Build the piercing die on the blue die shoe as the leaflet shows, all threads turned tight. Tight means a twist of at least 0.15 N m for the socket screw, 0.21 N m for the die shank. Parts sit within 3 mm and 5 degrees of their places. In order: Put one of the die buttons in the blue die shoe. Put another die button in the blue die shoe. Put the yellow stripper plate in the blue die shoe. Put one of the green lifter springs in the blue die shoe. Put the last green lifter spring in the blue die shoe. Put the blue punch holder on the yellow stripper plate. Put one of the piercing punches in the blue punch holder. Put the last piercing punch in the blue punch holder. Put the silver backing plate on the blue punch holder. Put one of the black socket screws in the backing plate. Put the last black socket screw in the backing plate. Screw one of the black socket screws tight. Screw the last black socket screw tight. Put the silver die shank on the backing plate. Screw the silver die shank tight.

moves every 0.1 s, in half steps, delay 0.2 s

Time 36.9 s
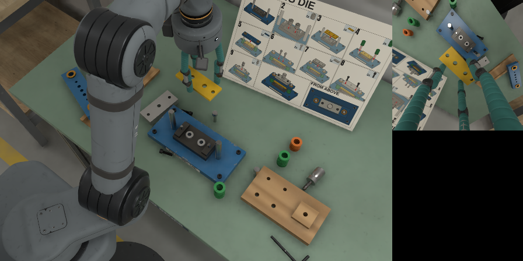C561 R494686386501600500434501425062e469596335

R493598471
R498592482
R497576488498498501500
R497552492
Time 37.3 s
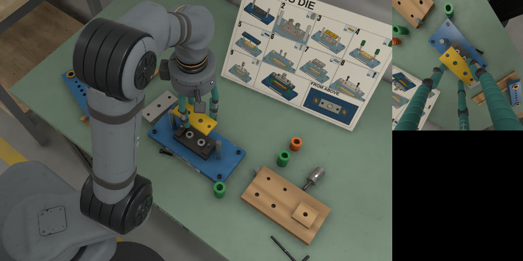C561 R491706375500600500438500422062e470597332

R499528496
R499510498
hold
hold
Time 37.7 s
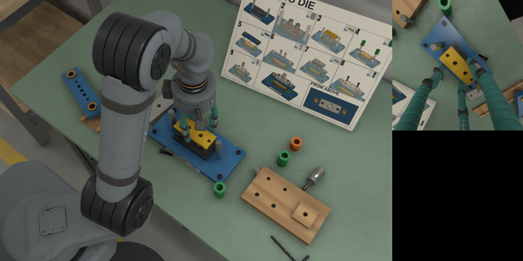C561 R491718373500600499438499421062e474601338

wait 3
R500500500
R500504500503498501500
R500508500
R500508500
